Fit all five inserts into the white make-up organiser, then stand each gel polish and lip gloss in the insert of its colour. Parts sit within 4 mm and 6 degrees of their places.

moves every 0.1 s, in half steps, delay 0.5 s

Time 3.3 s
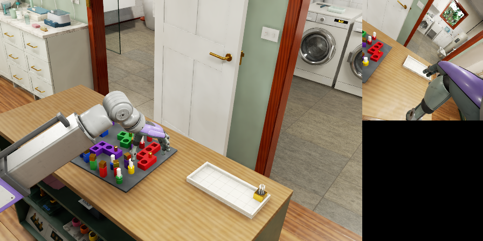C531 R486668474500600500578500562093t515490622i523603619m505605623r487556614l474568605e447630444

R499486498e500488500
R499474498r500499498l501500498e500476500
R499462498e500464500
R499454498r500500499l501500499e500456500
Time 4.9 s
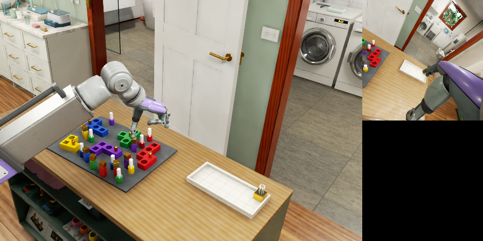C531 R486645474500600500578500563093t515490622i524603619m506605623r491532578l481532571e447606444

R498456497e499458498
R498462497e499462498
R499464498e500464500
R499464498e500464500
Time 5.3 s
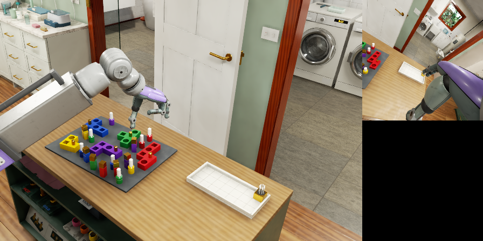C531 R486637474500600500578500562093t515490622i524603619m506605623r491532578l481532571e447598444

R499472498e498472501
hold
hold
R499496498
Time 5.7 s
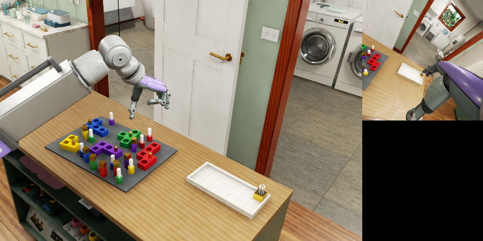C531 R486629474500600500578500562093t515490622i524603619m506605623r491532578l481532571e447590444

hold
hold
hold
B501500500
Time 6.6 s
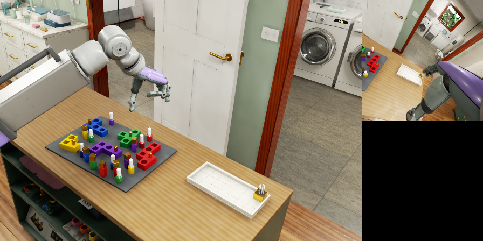C531 R486625474500600500578500562093t515490622i524603619m506605623r491532578l481532571e447586444

B553491499
B555491500
B555490500
B553490500
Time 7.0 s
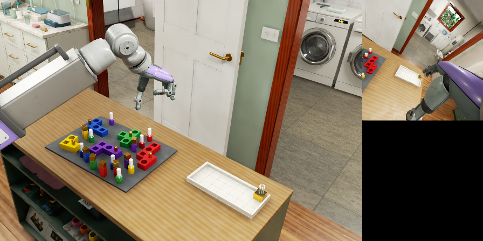C531 R494624478500600500578500562093t515490622i524603619m506605623r491532578l481532571e458586450

B548491500
B539493499
B529495499
B520497500
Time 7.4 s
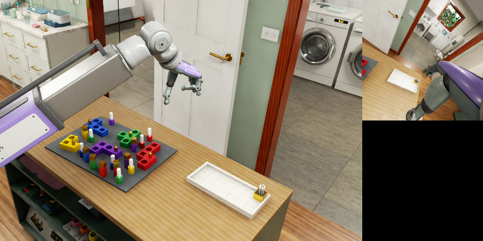C531 R515625490500600500578500562093t515490622i524603619m506605623r491532578l481532571e479586461

hold
hold
hold
hold
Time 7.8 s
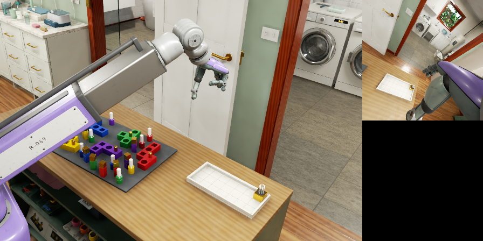C531 R533625498500600500578500562093t515490622i524603619m506605623r491532578l481532571e494586469

hold
hold
hold
B500499500
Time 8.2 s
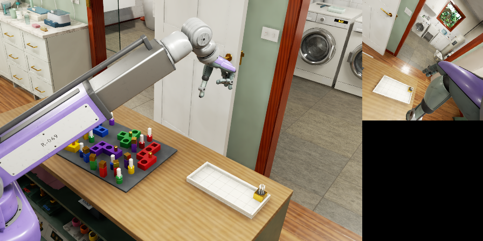C531 R535624500500600500578500562093t515490622i524603619m506605623r491532578l481532571e496586470

B500494500
B500486500
B500484500
hold
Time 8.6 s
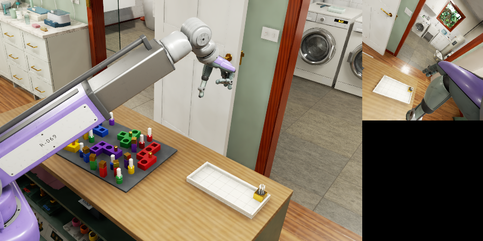C531 R536625500500600500578500562093t515490622i524603619m506605623r491532578l481532571e496586471

hold
hold
hold
hold
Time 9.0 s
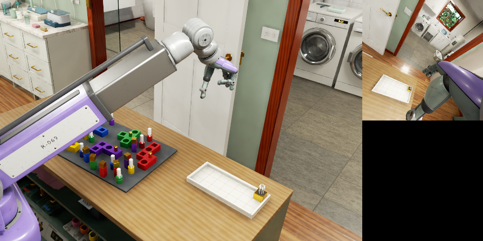C531 R539624496500600500578500562093t515490622i524603619m506605623r491532578l481532571e499586467

hold
hold
R497500499
R488506503500496500500t500504500i500497501m500496500
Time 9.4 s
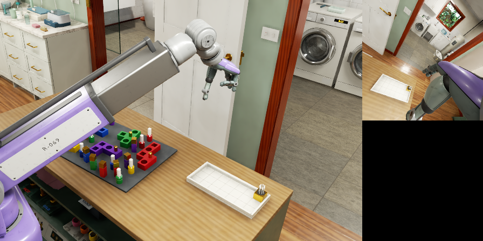C531 R539624496500600500578500562093t515490622i524603619m506605623r491532578l481532571e499586467

R473514511500488500500t500507500i500494502m500493500
R452528522500480500500t500510500i500491503m500490500
R436540533500472500500t500511500i500492502m500489500
R421548540500468500500t500511500i500492502m500489500
R416552544500464500500t500511500i500491501m500489500
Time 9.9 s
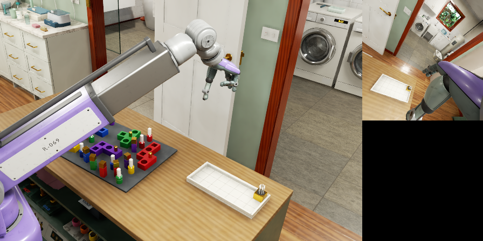C531 R539625496500600500578500562093t515490622i524603619m506605623r491532578l481532571e499587467

R412554544501462502500t500509500i500490501m500490500
R412554544501462502500t500507500i500489500m500490500
R415554545501464502500t500505500i500489500m500489500
R415554545501464502500t500505500i500490500m500489500
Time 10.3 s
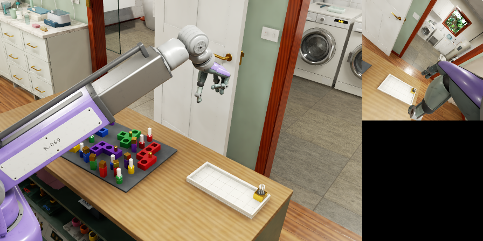C531 R528632502500600500567500574075t515502622i524593622m506592623r491532578l481532571e491594469

R415554545501462502500t500506500i500490500
R415554545501462502500t500507500i500494500m500495500
R415554545501464502500t500507500i500495500m500496500
R413554543500464500500t500508500
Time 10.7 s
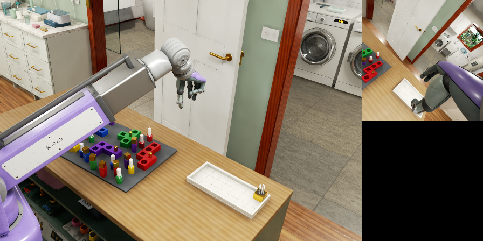C531 R510643512501600499545500589051t515513622i524580623m506579623r491532578l481532571e480605474

R413554543500462500500t500504500
R415554545501462502500t500502499i500498499m500499499
R416556544501464502500t500502500i500499500m501500500
R415554545501464502500
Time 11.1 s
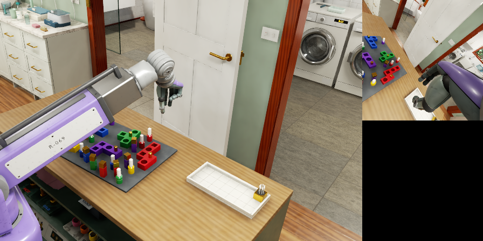C531 R492655522500600500520500598033t515521622i524569623m506569623r491532578l481532571e470615480

R416552544501464502500i500501500
R415554545501462502500
R415554545501462502500m499500500
R415554545501464502500
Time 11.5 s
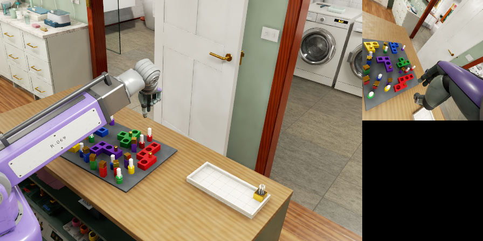C531 R474667531501600500493500600025t515526622i524566623m506567623r491532578l481532571e461625488

R415554545500464500500
R415554545500462500500
R415554545501462502500
R415554545501462502500
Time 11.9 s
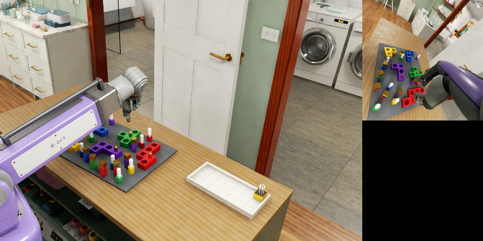C531 R456679541501600500467500594024t515528622i524567623m507567623r491532578l481532571e452634498

R417554545501464502500
R417554545501464502500
R416554544501464502500
R416554544501464502500
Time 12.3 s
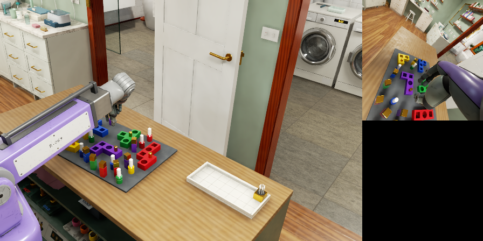C531 R438691551501600499443501582024t515528622i524567623m506567623r491532578l481532571e442644510

R415554545500464500500
R416552547500464500500
R422548542501466502500
R432542535501470502500
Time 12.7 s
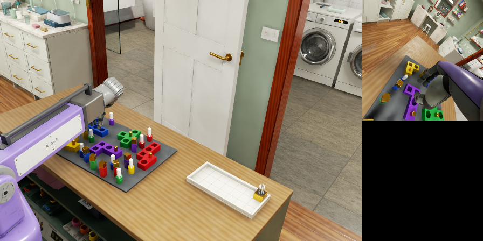C531 R420703560501600500423501564024t515528622i524567623m506567623r491532578l481532571e432653524

R451532523501478502500
R469518516501486502500
R487506506
hold
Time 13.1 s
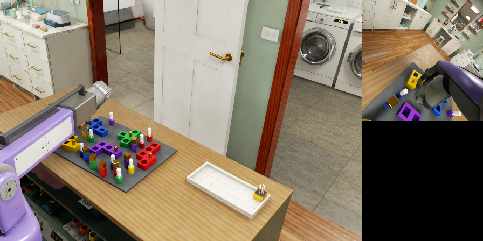C531 R402714570501600500409501541024t515528622i524567623m506567623r491532578l481532571e420663540

R501498497
hold
hold
hold
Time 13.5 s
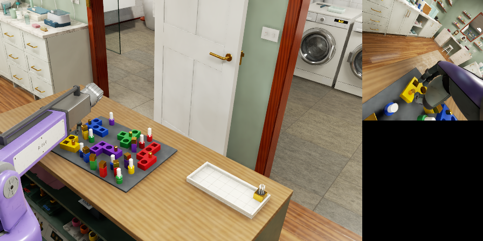C531 R393720575500600500404500528024t515528622i524567623m506567623r491532578l481532571e415667546

hold
R502496496
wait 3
R500508500
R499520503
R499538503
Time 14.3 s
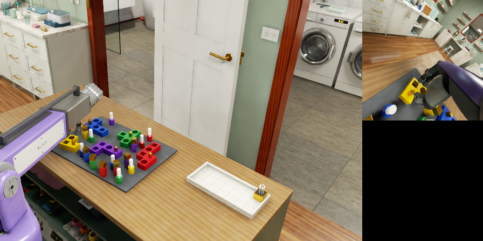C531 R393720575500600500404500528024t515528622i524567623m506567623r491532578l481532571e415667546

R500550500
R499552498
R502542499
R501530497
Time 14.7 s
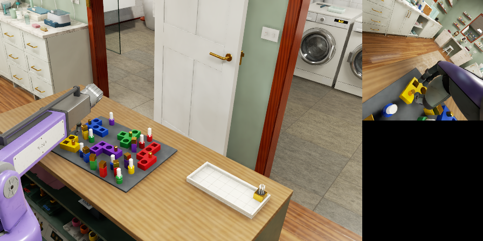C531 R393722575500600500404500528024t515528622i524567623m506567623r491532578l481532571e415669547

R501520497
hold
hold
hold
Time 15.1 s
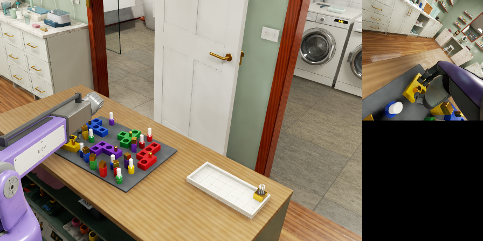C531 R392733576500600500404500528024t515528622i524567623m506567623r491532578l481532571e415678547

Rt500504500i500498500m500496500
Rt500506500i500497500m500495500
Rt499506500i500497500m500495500
Rt499505500i500497500m500495500
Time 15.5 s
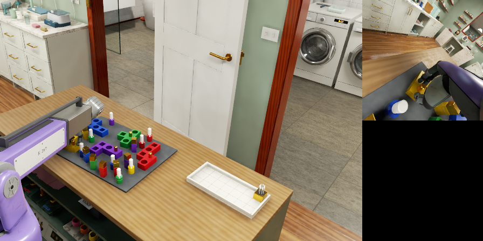C531 R392736576500600500404500528024t515528622i524567623m506567623r491532578l481532571e415680547

Rt500505500i500497500m500495500
Rt500505500i500496500m500499500
Rt500500499i500496499
Ri500496499
Rt500503499i500501500m500498499
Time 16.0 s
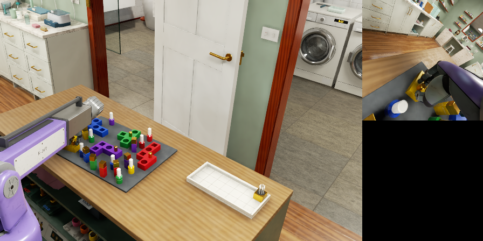C531 R393735576500600500404500528014t515534622i524564623m506561623r491532578l481532571e415680547

Rt501512497i499499500m500495498r500499498l501500499
Rt502519493i498495499m500491496r500499496l502499496
Rt502519492i498491498m500490496r500499496
R500492500t501514494i499492498m500491496r500499496l502499496
R500480500r500499496l502499496
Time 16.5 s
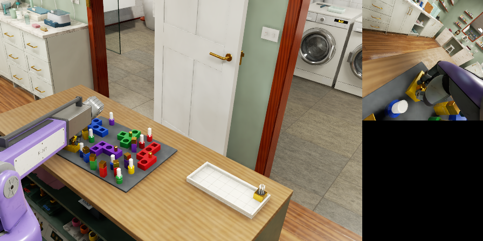C531 R392735576500600500404500528011t515534622i524559622m506561623r491532578l481532571e415680547

R501460497r500499496l501500496
R501438497m499492497r500499496l501500496
R501424497t501515494r500499496l501500496
R501422497t502517493i498492498m499490496r500499496l501500496
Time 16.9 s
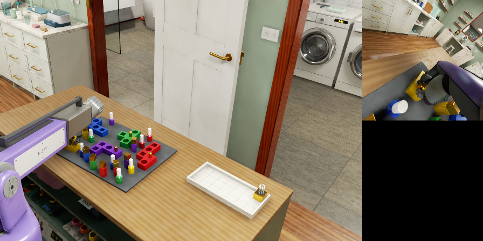C531 R392735576500600500404500528007t515538622i523560622m506560623r491531575l482531567e415680547

R499434498t502519492i498491498r500499496
R500456500t502520491i498491497m500489495r500500496l500500498
R501476497m500490495r500500496
R501488497
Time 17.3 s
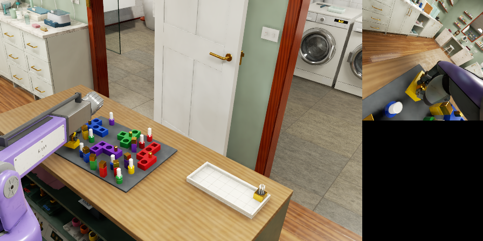C531 R393726576500600500404500528007t515537622i524560622m506560623r492529571l483531561e415671547

hold
hold
hold
R508496497500504500500
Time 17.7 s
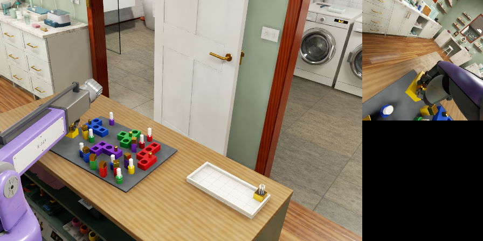C531 R392714576500600500404500528007t515538622i523560622m506559623r492528567l483530557e415662547

R514492496500508500500
R526492492500516500500
R537492490500522500500
R547492488500528500500
R555494485499534498500
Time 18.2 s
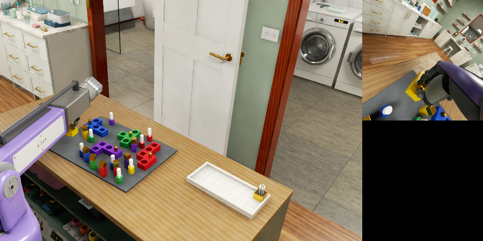C531 R392714576500600500404500528007t515538622i523560622m506560623r492528565l483530557e415662546

R561496483501538497500t501516494i499491498m499491496r500501497
R562496485502538499500t501514495i499492498m500492497
R562494485500538500500m500492497
R564496484500538500500t501513495i499493498m500493497
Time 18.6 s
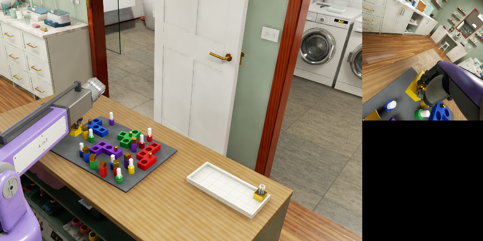C531 R399712575500600500408500540007t515538622i523560622m506560623r492528565l483530557e420661541

R562496485499538498500t501515494m499492496
R564498484501538497500t501516493
R564496484501540497500t502518493i498492498m500491496
R564498484502540499500t502520491i498491497m500490495
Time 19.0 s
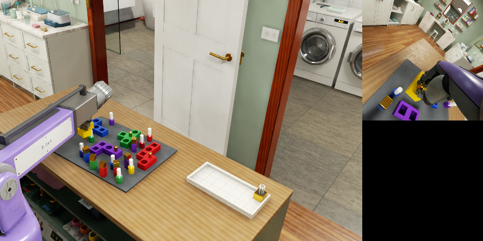C531 R411712572500600500423500563007t515537622i524559622m506560623r492529564l483530557e428660532

R562496485500538500500m500490496
R564498484499538498500i498490497
R562498485501538497500t502519492
R561498483501538497500
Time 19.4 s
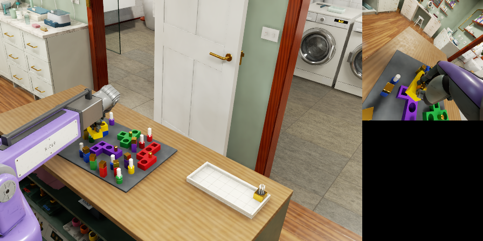C531 R425712569500600499443501582007t515538622i524559622m505559623r492529564l483530557e434660524

R564496484499540498500
R562496485499538498500
R562498485501538497500
R562498485501538497500
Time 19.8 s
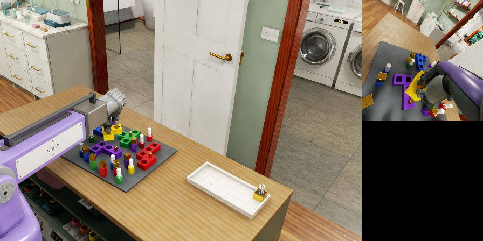C531 R438712566500600499469501595007t515538622i524560622m506560623r492529564l483530557e439660518

R561498483501538497500
R564496484501540497500
R564496484499540498500
R562498485499538498500
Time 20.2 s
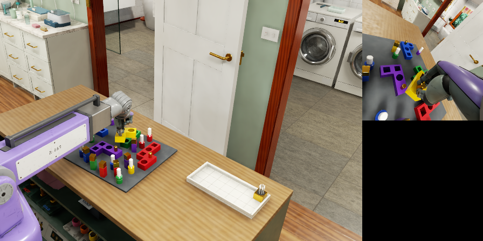C531 R451711563500600498497502600007t515538622i524560622m506560623r492529564l483530557e444659514

R564498484501538497500
R564498484501540497500
R561496483499538498500
R562496485499538498500
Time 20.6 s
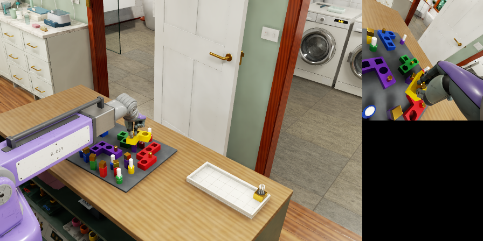C531 R464711561501600498525501597007t515538622i524560622m506560623r492529564l483530557e448659512

R564498484501540497500
R564498484501540497500
R562498485499538498500
R562498485499538498500
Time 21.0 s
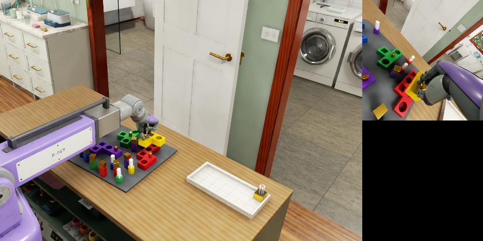C531 R478711558500600498551502586007t515538622i524560622m506560623r492529564l483530557e453659512

R564498484499538498500
R562496485501538497500
R562496485501540497500t503518493i497489497
R564496484498540497500
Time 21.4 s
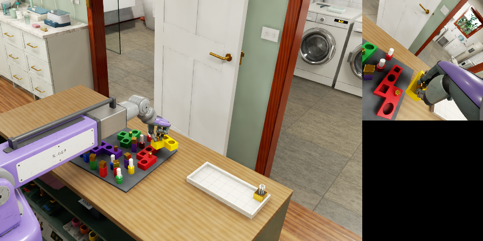C531 R491711555500600498573501568007t515538622i524560622m506560623r492529564l483530557e459659514

R563498482499538498500
R561498483499538498500
R562498485501538497500
R562498485499540496500
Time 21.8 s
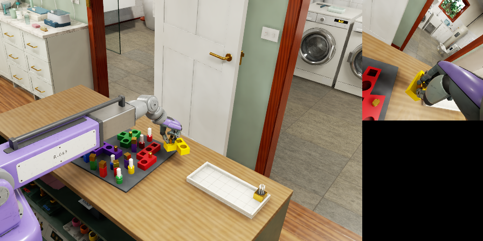C531 R504711552500600498589501546007t515538622i524560622m506560623r492529564l483530557e467660518

R562500485499538498500
R564502484499538498500
R562504485501538497500
R562508485501540497500
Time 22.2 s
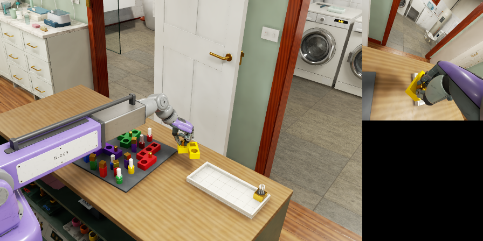C531 R518711549500600497598500519007t515537622i523559622m506559623r492529564l483530557e476660523

R563512482499538498500t502519492i499490497m500491496
R563520482499538498500
R559530485499538498500
R554538488499534498500
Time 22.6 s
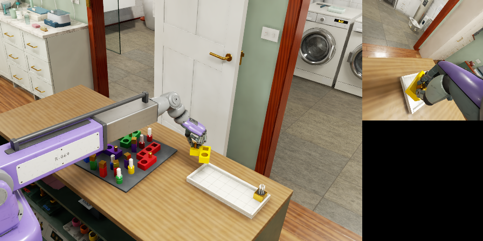C531 R531712546501600497600499491007t515537622i523559622m506559623r492529564l483530557e487661529

R541546489499526498500
R528548491501516497500
R513538494501508497500
R505524497
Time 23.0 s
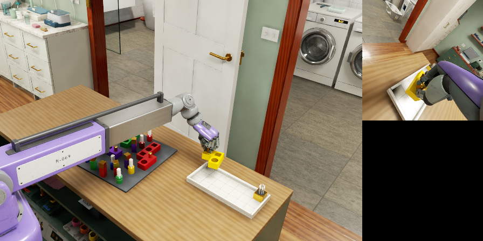C531 R544716543501600497593498463007t515537622i524559622m507559623r492529564l483530557e501665534

R501510497
hold
hold
hold
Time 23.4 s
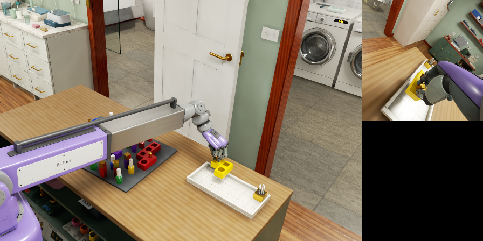C531 R552726542501600496585497448007t515537622i524559622m507559623r492529564l483530557e508674537

hold
hold
hold
R496498498
